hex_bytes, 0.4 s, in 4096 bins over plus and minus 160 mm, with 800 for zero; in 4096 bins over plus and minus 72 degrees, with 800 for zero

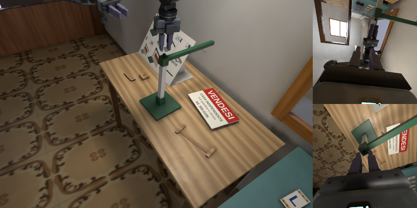R 48 429 725, -2 100 -2, 97 2 25, 22. L -138 349 854, 68 10 -72, 73 2 69, 28. Base. Camera 790, 2 74 68, 100 -3 0

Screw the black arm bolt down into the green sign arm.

7FA7FA8337FA8027E8C4B800800800800800800B3B800800800
